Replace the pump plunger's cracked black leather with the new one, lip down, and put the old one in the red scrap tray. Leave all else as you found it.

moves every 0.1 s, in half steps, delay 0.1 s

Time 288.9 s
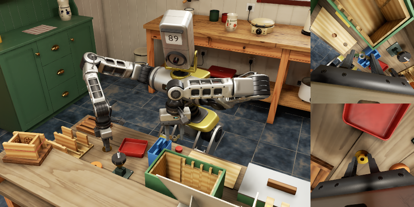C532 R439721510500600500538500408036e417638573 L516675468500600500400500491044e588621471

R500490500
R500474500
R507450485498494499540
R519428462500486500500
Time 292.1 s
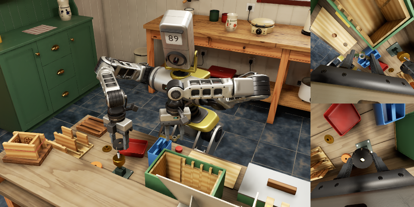C532 R462686475500600499582500443059e441630545 L516675467500600500400500491044e588621471

R528540602501480498500e454488563
R525550599501482498500
R523552588503484500500
R520548573503488500500
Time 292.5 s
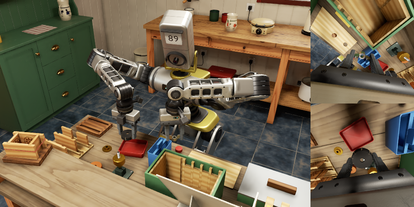C532 R467693497500600499590500456059e430627559 L516675468500600500400500491044e588621471

R512540544500492500500
R505532519500496500500
R502520504
hold
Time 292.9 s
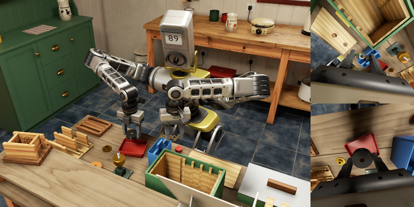C532 R470701508500600500592500461059e426629562 L516675468500600500400500491044e588621471

R500500500
hold
R500502500
R500514500
R503530500e500506493
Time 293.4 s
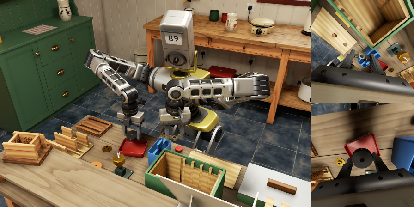C532 R470702508500600500592500462059e426630562 L516675468500600500400500491044e588621471

R503544500e501512486
R503552500e499518484
R501556498e498522483
R501552498e498522483
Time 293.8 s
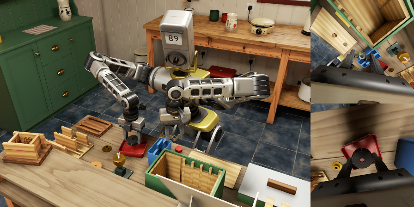C532 R471711508500600500592500461059e426633559 L516675468500600500400500491044e588621471

R500542500e498518486
R500532500
R500518500
hold
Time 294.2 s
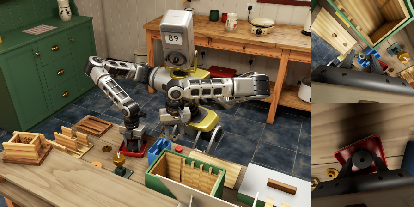C532 R471720507500600500592500462059e426637556 L516675468500600500400500491044e588621471

hold
R500500500
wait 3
R500500500500500500511
hold
hold
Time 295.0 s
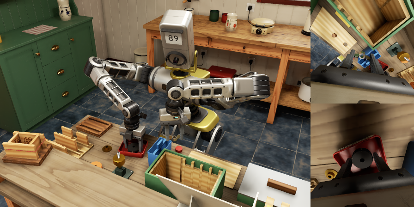C532 R471721507500600500592500462070e426637556 L516675468500600500400500491044e588621471

hold
R500488500
R500460500
R487444490500500500507
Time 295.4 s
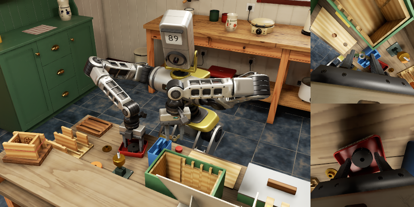C532 R471719507500600500592500462070e426637556 L516675467500600500400500491044e588621471

R453450466500502500500
R421464442500506500500
R407474431500506500500e494514498
R405482430500506500500e501514488
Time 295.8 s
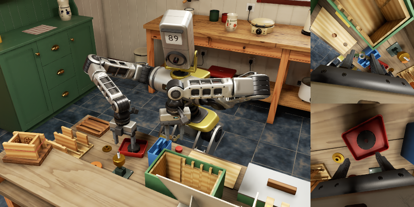C532 R459709499500600500591500459077e425635559 L516675468500600500400500491044e588621471

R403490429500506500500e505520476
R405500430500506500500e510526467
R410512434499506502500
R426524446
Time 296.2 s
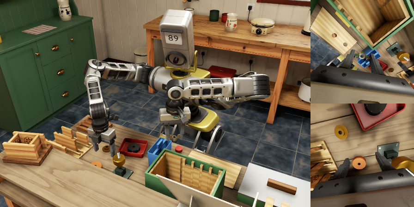C532 R439708484501600500589499455077e426640555 L516675468500600500400500491044e588620471

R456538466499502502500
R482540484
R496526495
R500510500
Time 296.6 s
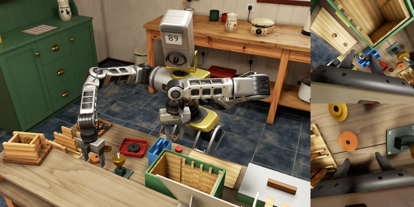C532 R431715478501600500589499454077e427647549 L516675468500600500400500491044e588621471

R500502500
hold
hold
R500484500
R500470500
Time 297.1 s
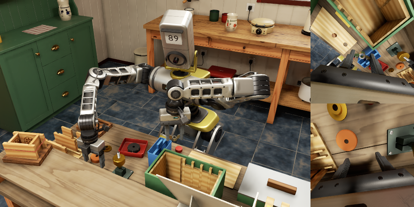C532 R431715478500600500589500454077e427648549 L516675467500600500400500491044e588621471

R500466500
R502476504
R499486524
R495500549
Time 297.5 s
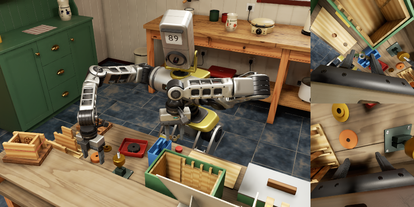C532 R431709478500600500589500454077e428645550 L516675467500600500400500491044e588621471

R494520571
R495536576
R497546553e477502540
R500548520e492510507
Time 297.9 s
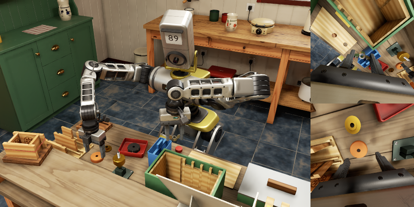C532 R430713491500600499589500454077e420643561 L516675468500600500400500491044e588621471

R502540501
R500528500
R498514499
hold
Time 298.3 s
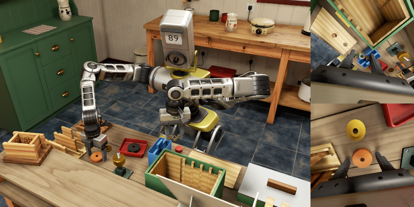C532 R430721493500600500589500454077e419646562 L516675467500600500400500491044e588620471

hold
hold
R500500500500500500478
hold
hold
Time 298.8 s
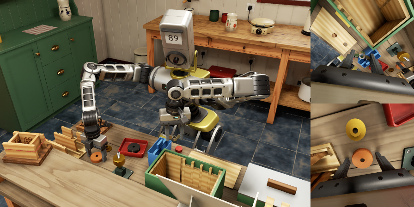C532 R430722493500600500589500454071e419646562 L516675468500600500400500491044e588620471

hold
hold
hold
R500486500
R500472500
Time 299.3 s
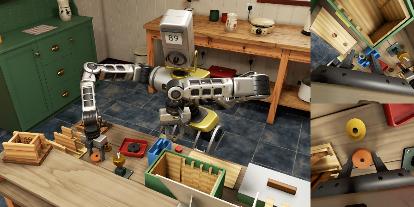C532 R430722493500600500589500454056e419646562 L516675468500600500400500491044e588620471

R500462500
R500460500
R500466500
R501474498
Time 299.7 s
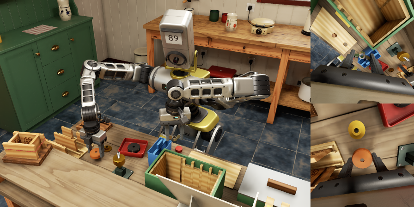C532 R430715493500600500589500454056e419643563 L516675468500600500400500491044e588620471

R509472492502502501500
R521464483500504500500
R535446471500506500500
R544430463500508500500
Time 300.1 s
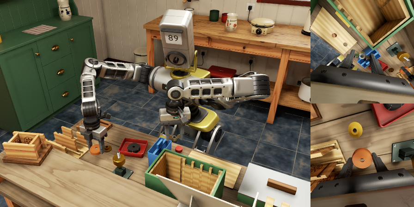C532 R432708492500600500588500453056e421641562 L516675467500600500400500491044e588620471

R550418455500508500500e544462458
R555418451500508500500e554462453
R564430443500510500500
R573450437500512500500
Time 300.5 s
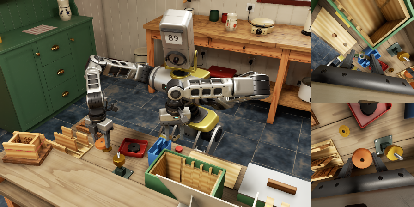C532 R442692483500600500585500448056e430633554 L516675468500600500400500491044e588620471

R571472436500512500500
R565490441500510500500
R545508461500508500500
R522518481
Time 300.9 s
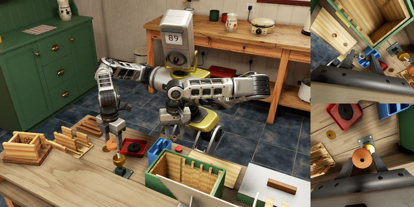C532 R457684470500600500581500441056e444633540 L516675467500600500400500491044e588620471

R505514494
hold
hold
hold
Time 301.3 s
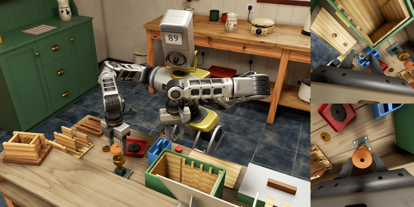C532 R460687467500600500579500439056e446635538 L516675468500600500400500491044e588620471

R500518500
R500534500
R498538499
R500532500
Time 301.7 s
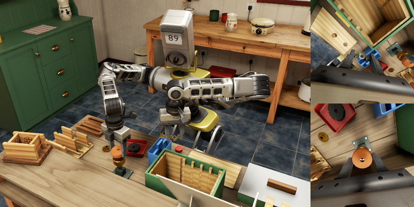C532 R460692467500600500579500439056e446636538 L516675467500600500400500491044e588621471

R500530500
R500528500
R500526500
R500522500e500502500
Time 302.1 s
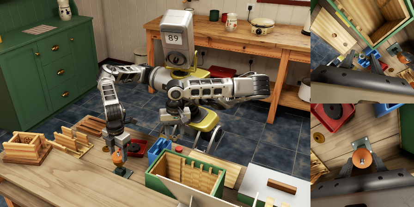C532 R460698467500600500579500439056e444639537 L516675467500600500400500491044e588621471

R500514500
R500504500500500500497
R500504500500500500500
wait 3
R500500500
hold
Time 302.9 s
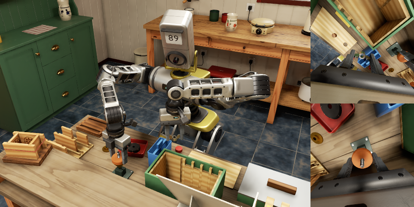C532 R460700467500600500579500439058e444639537 L516675468500600500400500491044e588621471

hold
hold
R500500500500500500513
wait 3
R500488500
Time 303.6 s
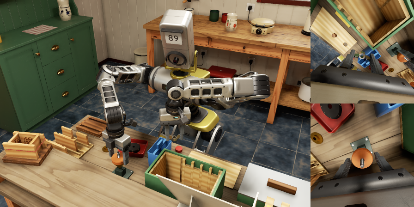C532 R460700467500600500579500439071e444639537 L516675468500600500400500491044e588621471

R500458500
R497436510500504500467
R484434533500512500500
R469452560500520500500
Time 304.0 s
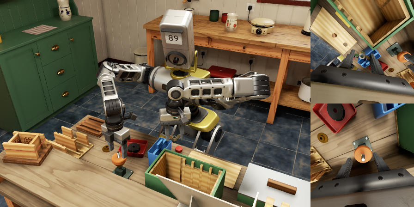C532 R459691469500600500578500437048e445636538 L516675467500600500400500491044e588620471

R457482583500530500500
R454516593500534500500e434474586
R456546590500532500500e441490581
R461566584501528498500e448506568
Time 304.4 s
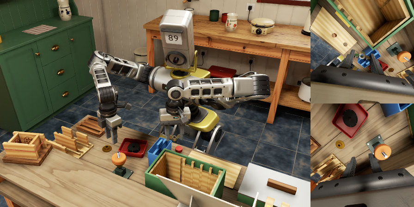C532 R450689486500600499563500422038e433629553 L516675468500600500400500491044e588620471

R462574579501526498500e453514565
R463574575500526500500
R465572572500526500500
R472566559501520498500
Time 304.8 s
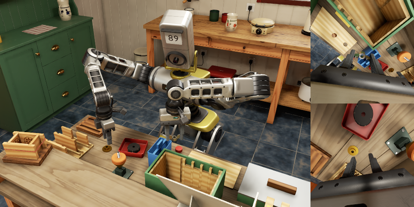C532 R442705503500600499546499411038e422631568 L516675468500600500400500491044e588621471

R482556537503512500500
R491540518502506501500
R495522506
R499508502
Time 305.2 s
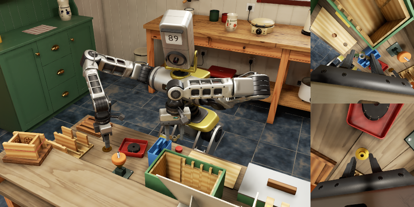C532 R439715510500600500538500408038e418635574 L516675467500600500400500491044e588621471

hold
hold
R500512500
R498522499
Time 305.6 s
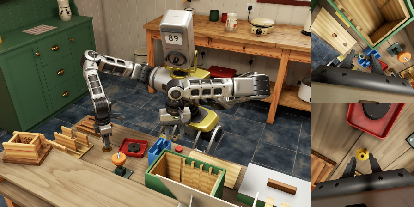C532 R439716510500600500538500408038e418636574 L516675468500600500400500491044e588621471

R500526500
R500520500
R500512500
hold
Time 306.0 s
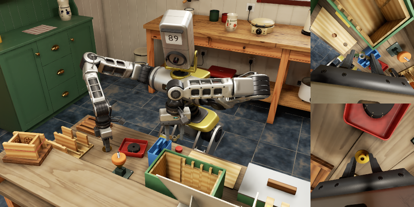C532 R438721510500600500538500408038e417638573 L516675468500600500400500491044e588621471

hold
hold
R500500500500500500462
hold
hold
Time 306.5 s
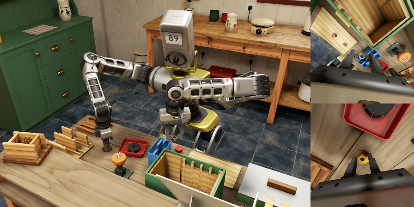C532 R438721510500600500538500408023e417638573 L516675468500600500400500491044e588621471

hold
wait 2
R500486500e503488502
R500472500e505482506
R500460500e506480509
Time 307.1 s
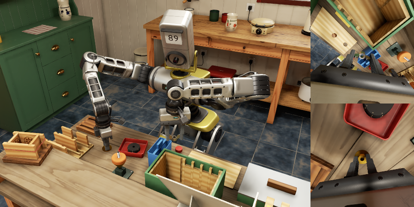C532 R438719510500600500538500408023e417637573 L516675467500600500400500491044e588620471

R500458500
R500466500
R502476497
R508474483500496500500
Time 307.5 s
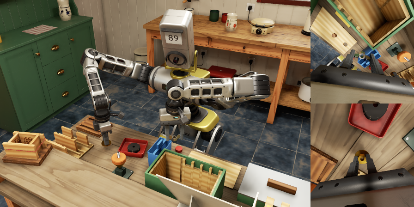C532 R439712510500600500538500408023e418634575 L516675468500600500400500491044e588620471

R516466467500488500500
R526452447500480500500
R535440431500476500500
R541430420500472500500
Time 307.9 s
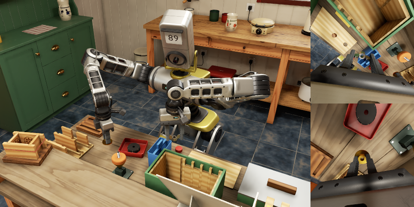C532 R443703501500600500548500412023e421632570 L516675468500600500400500491044e588620471

R543426414500470500500e553484427
R544430410500470500500e561488423
R545438408500468500500e568498421
R544458410498468499500e571510421
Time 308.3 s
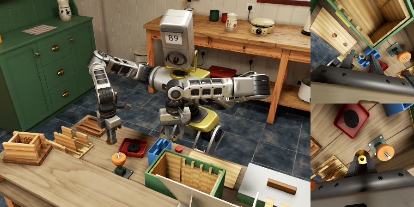C532 R452688483500600501566500425023e432629554 L516675468500600500400500491044e588620471

R540480418497470500500
R529502442499480502500
R514516468499490502500
R503514487
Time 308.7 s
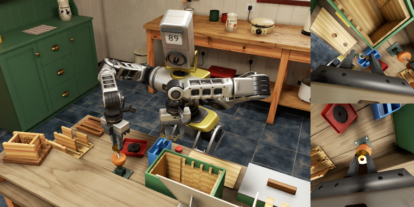C532 R460685468500600501579500438023e446632539 L516675467500600500400500491044e588620471

hold
hold
hold
R499504502
R500512500
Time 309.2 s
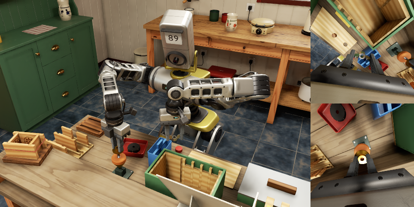C532 R460686467500600500579500439023e447634538 L516675467500600500400500491044e588621471

R498524499
R498534499
R500536500
R500532500
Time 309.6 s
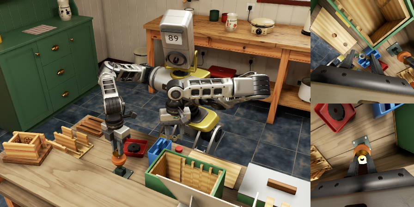C532 R460691467500600500579500439023e446636538 L516675467500600500400500491044e588621471

R500518500
hold
hold
R500502500500500500515
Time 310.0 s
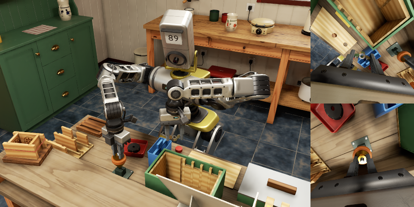C532 R460695467500600500579500439023e445637538 L516675468500600500400500491044e588620471

hold
hold
hold
R502482501 L490500500
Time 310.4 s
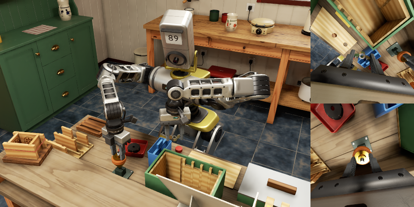C532 R460695467500600500579500439038e445637538 L516675468500600500400500491044e588621471

R502452501 L470502500
R484438518 L442504501
R452448549 L417506500
R427464575e435466576 L397510499
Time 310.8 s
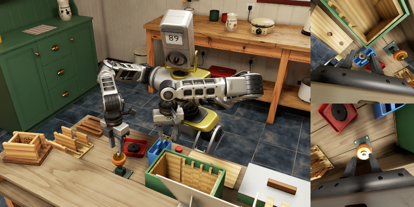C532 R457686470500600500579500439038e445634539 L508675467500600500400500491044e582619470

R418476588501500498500e430472588 L387510499
R415482591e434484593 L383510499
R414484593e440492595 L380510499
R418484588e449498590 L384510500
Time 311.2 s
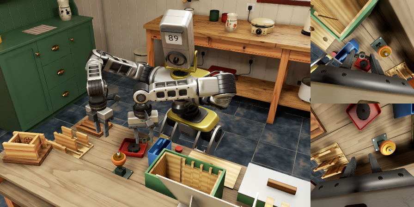C532 R440681488500600500579500439038e430628557 L483678467501600500400501491044e558619471

R422486582e460502582 L390508499
R439490567e472504567 L410512499
R458492546 L438520498
R476494525 L468520496
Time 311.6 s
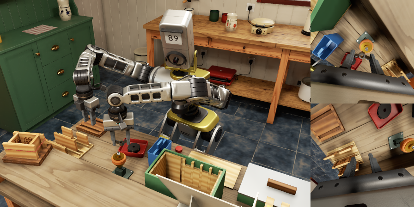C532 R425678504500600500579499439038e421629575 L462680467500600500400500491044e535625476

R490498510 L488512496
L498504499
hold
hold
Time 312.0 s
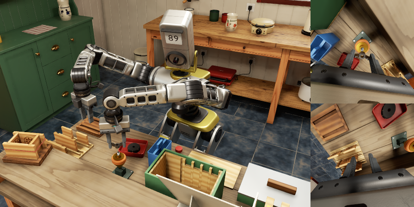C532 R423678506500600500579500439038e420629578 L460683467500600500400500491044e531628477

hold
L500522500
L500540500
L501542498
L500530500500508500500
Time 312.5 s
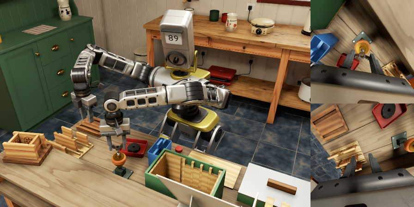C532 R423678506500600500579500439038e420629578 L460687467500600500400500491044e531629476

L500516500500548500500
L500506500500590500500
L500502500500610500500
L500502500500614500500
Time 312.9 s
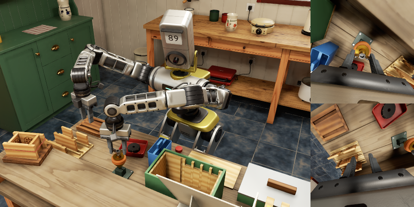C532 R423678506500600500579500439038e420629578 L460691467500600500403500524044e531632474

L500502500500614500500e500510493
L500502500500614500500
L500502500500614500500
L500502500500606500500
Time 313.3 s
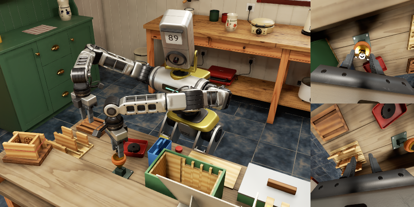C532 R423678506500600500579500439038e420629578 L459691467500600500453500588044e531635473

L500502500500568500500
L500502500500526500500
hold
hold
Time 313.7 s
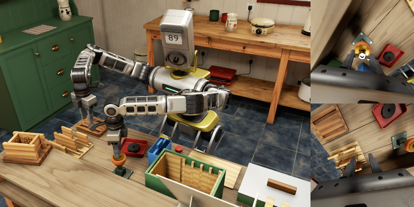C532 R423678506500600500579500439038e420629578 L459691467500600500502500600044e531637471

L500502500500500500510
hold
hold
hold
